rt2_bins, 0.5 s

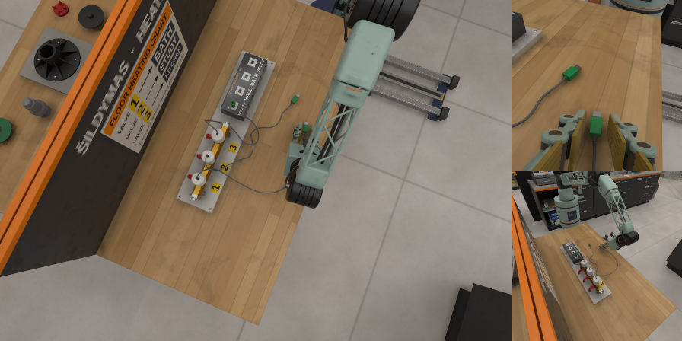R 803 5 33, -71 -14 -69, -19 98 0, 32. Camera 1163 -46 1119, -14 -6 -99, -38 93 0

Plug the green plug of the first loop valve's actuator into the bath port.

0 128 128 128 128 129 128 245
